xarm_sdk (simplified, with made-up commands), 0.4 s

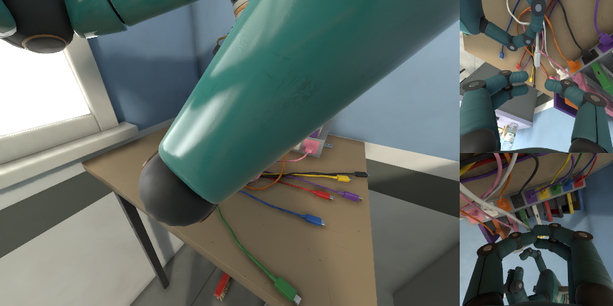R 493 186 102, 96 21 -18, -16 95 27, 0, tips 0 -8 130, 12 3 131, -12 3 130. L 524 129 154, 0 -34 -94, 89 43 -16, 23, tips 0 21 130, 12 -19 131, -12 -19 130. Base. Head 29 32. Camera 187 43 252, 74 40 -53, 48 -88 0
right.set_servo_cartesian([493.0, 185.6, 101.6, 124.1, 70.7, 134.9])
right.set_gripper_position(0)
right.move_thumb(0.0, -7.9, 129.5)
right.move_index(11.5, 3.2, 130.6)
right.move_middle(-11.5, 2.8, 130.2)
left.set_servo_cartesian([524.0, 129.0, 153.6, -170.2, 17.6, 119.1])
left.set_gripper_position(154)
left.move_thumb(0.0, 20.8, 129.6)
left.move_index(11.5, -19.3, 130.6)
left.move_middle(-11.5, -19.1, 130.4)
base.move(0.0, 0.0, 0.0)
head.move(28.5, 32.2)

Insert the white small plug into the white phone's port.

right.set_servo_cartesian([492.9, 185.7, 101.5, 124.1, 70.7, 134.9])
right.move_thumb(0.0, 1.4, 123.2)
right.move_index(11.5, -4.0, 126.4)
right.move_middle(-11.5, -4.2, 126.2)
left.set_servo_cartesian([514.1, 149.2, 133.2, -157.2, 20.7, 124.8])
left.set_gripper_position(157)
left.move_thumb(0.0, 20.7, 129.7)
left.move_index(11.5, -19.4, 130.5)
left.move_middle(-11.5, -19.2, 130.3)
base.move(0.1, 0.0, 0.0)
